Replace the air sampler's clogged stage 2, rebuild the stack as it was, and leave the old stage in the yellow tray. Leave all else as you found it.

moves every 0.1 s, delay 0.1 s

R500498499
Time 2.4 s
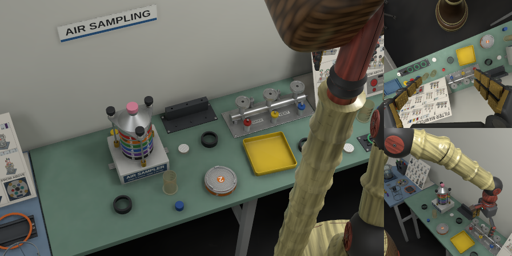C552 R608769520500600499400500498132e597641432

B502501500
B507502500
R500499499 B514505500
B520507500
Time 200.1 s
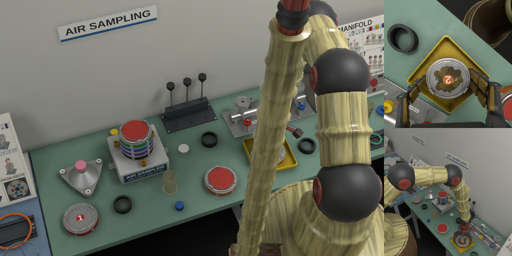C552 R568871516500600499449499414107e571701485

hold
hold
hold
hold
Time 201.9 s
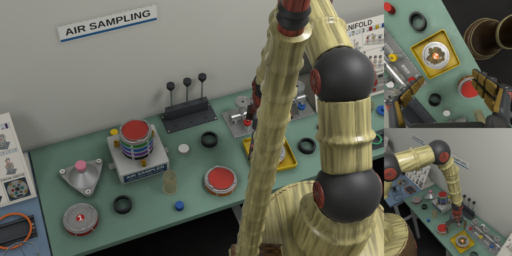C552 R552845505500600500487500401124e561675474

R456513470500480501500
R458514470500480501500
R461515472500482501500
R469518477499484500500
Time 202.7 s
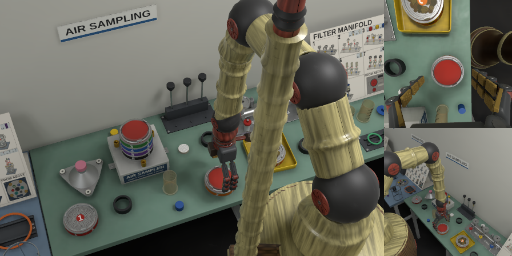C552 R525859488501600500531500405124e535686469

hold
R501498499
hold
R501500499
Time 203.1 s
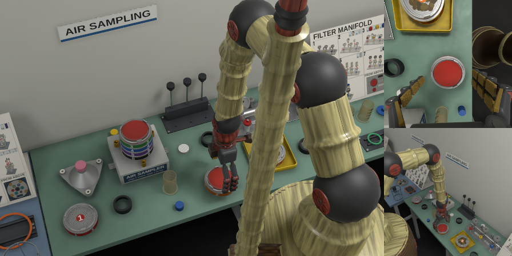C552 R525861488500600500531500405124e535688470

R501506500
R500513500
R500519499
R500521500
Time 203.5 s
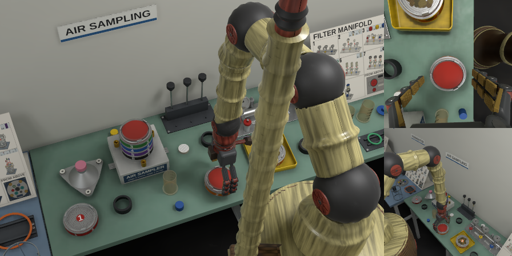C552 R525865488500600500531500405124e534691471

R501518499
R501511499
R501504499
hold
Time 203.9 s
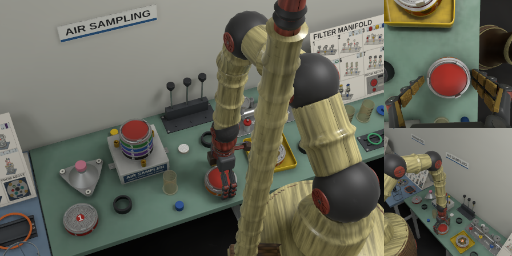C552 R525872488500600500531500405124e534699472

hold
R501498499500500500472
hold
hold
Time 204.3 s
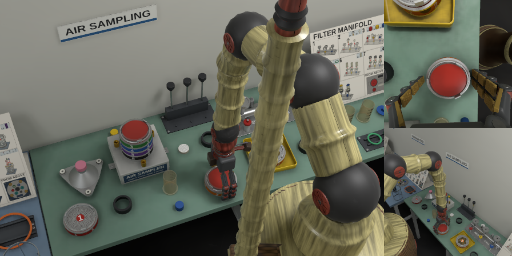C552 R525872488500600500531500405124e533699472

hold
hold
hold
hold
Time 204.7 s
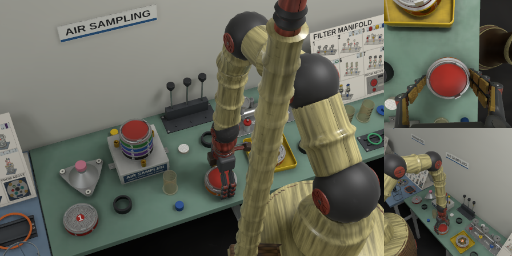C552 R525872488500600500531500405107e533699472

hold
hold
hold
hold
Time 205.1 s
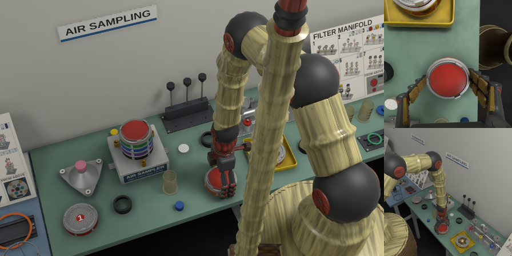C552 R525872488500600500531500405107e533699472

hold
R501492499500501500500
R501485499500503500500
R500480499501508500500
R500478499500513500500
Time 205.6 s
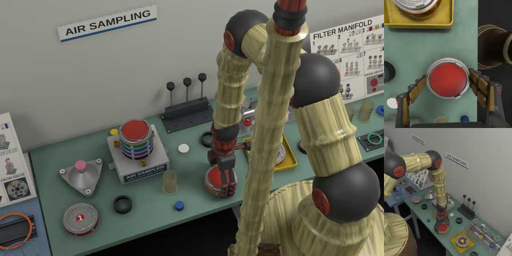C552 R525870488500600500529500404107e534697472

R499477500500516500500
R498475501500518500500
R497476500500519500500
R496475501500520500500
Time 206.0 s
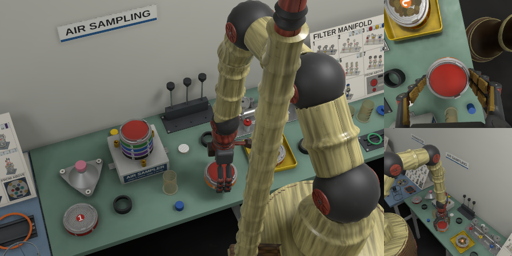C552 R524861488500600500508500400107e534688470

R495476501500520500500
R494476502500519500500
R492477502499519500500
R490478503499519501500
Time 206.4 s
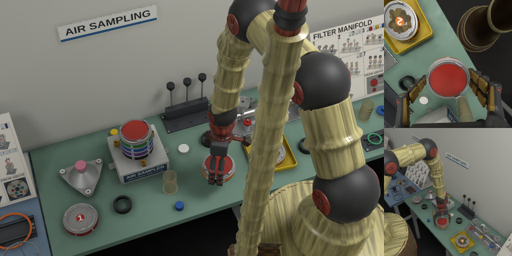C552 R522852489500600501479501402107e534680466

R489479504500520501500
R488479504500520500500
R487480504500519500500
R486482504500519500500
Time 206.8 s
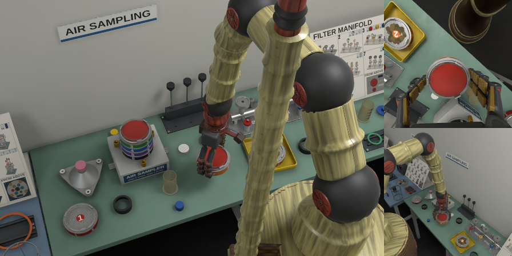C552 R517843491500600500452500412107e533674463

R485483505500520500500
R484484505500520500500
R483485506500519501500
R482486506500519501500
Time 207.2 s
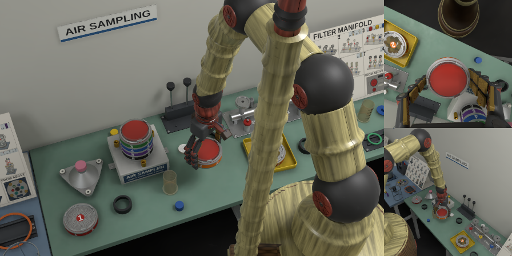C552 R510837493501600500429501430107e531669460

R481487507500519501500
R481488506500519500500
R481489506500520500500
R481490506500520500500
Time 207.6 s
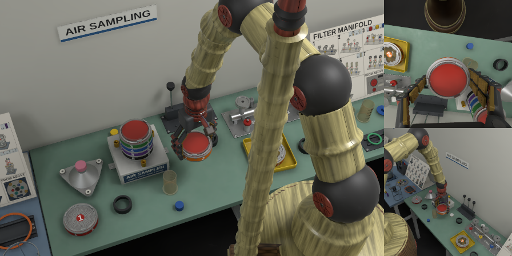C552 R502832496500600500412500452107e528668458

R480490506500519501500
R480490507500519501500
R480490507500519501500
R481491506500519501500
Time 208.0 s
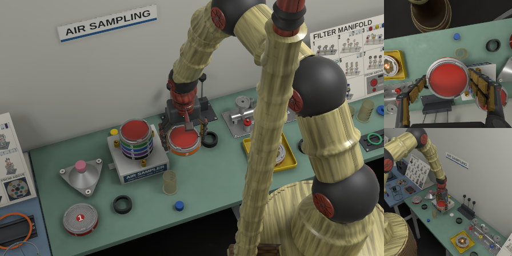C552 R493829499500600500402500479107e525668457

R480490506500519501500
R480490506500520500500
R480490507500520500500
R481490506500519500500
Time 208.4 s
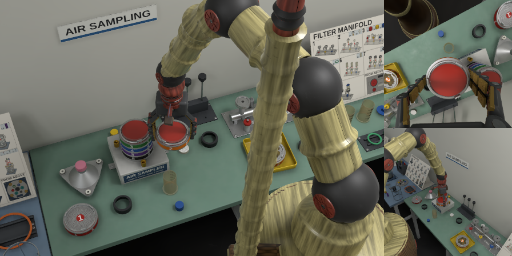C552 R485826502500600500400500508107e521668456

R481490506500519501500
R481490506500519501500
R480489507500519501500
R480490506500519500500
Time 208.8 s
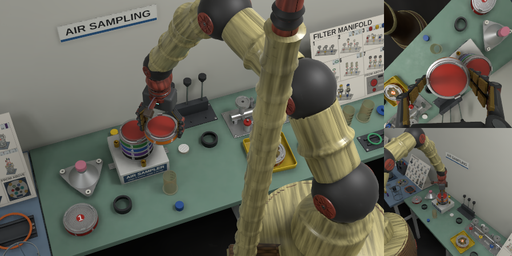C552 R476823505500600500407500536107e518669456

R480491506500520500500
R480490507501520501500
R481490506500519501500
R481490506500519501500
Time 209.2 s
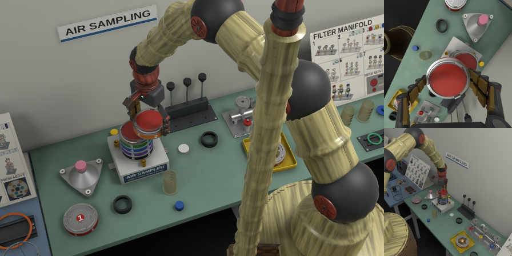C552 R467820508500600500421500561107e515671456

R480492507500519500500
R481496506500519500500
R483502505501519500500
R488509503501518501500
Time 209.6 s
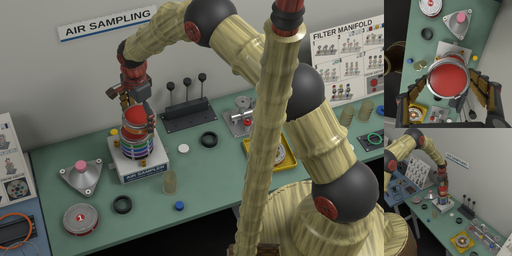C552 R459818511500600500441500581107e511675456

R494512501500514501500
R498510500500510501500
R501509500501506501500
R502508499
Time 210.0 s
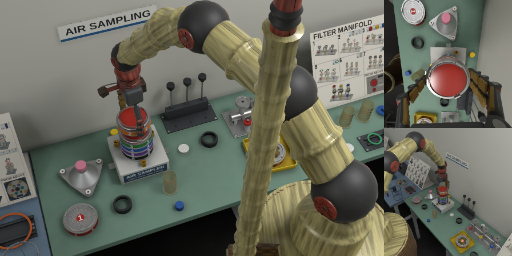C552 R455823513500600500460500591107e509680457

R502504498500500500500
Re493508506
hold
R501498499500501500500
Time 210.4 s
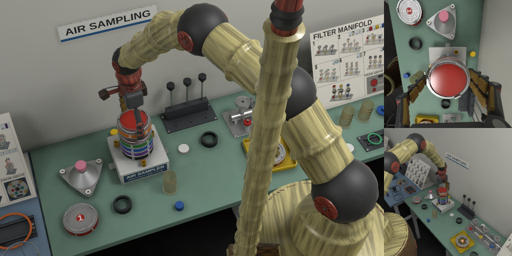C552 R455826513500600500461500592107e508682458

hold
hold
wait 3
R502497498
hold
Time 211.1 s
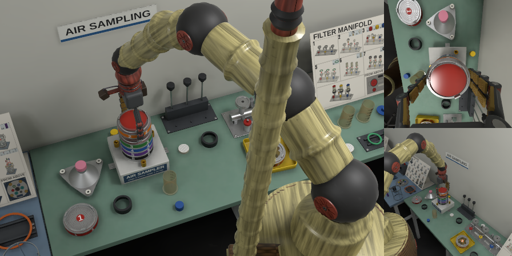C552 R455826513500600500462500593107e508682458

hold
R501497499
hold
R501500499
R501506498
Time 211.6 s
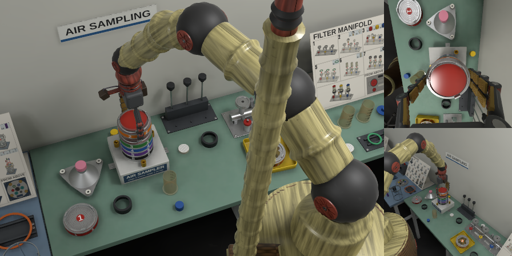C552 R455826513500600500462500593107e508681458

R501509498
R501508499
R501506499
R502505499
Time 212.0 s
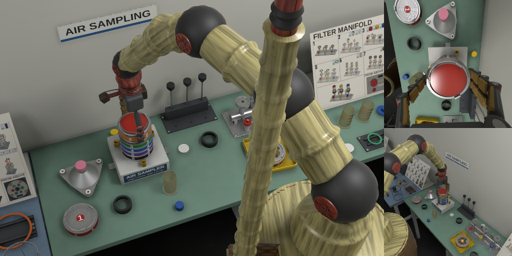C552 R455830513500600500462500593107e507684459

R502505499
R501504499
R501503498
hold
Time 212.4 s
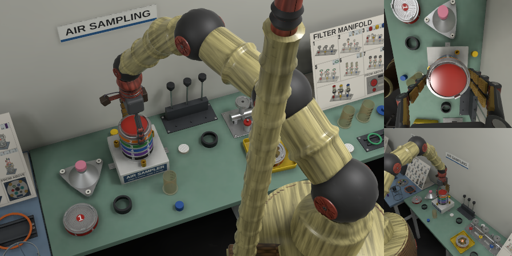C552 R455833513500600500462500593107e507687459

hold
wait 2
R501498499500500500513
hold
hold
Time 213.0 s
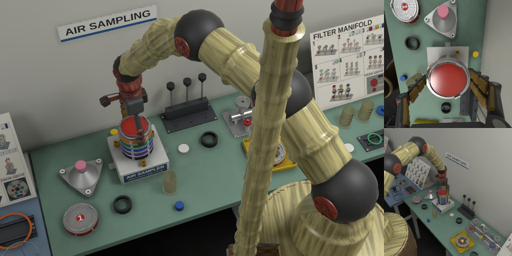C552 R455833513500600500462500593107e506687459

hold
hold
hold
hold
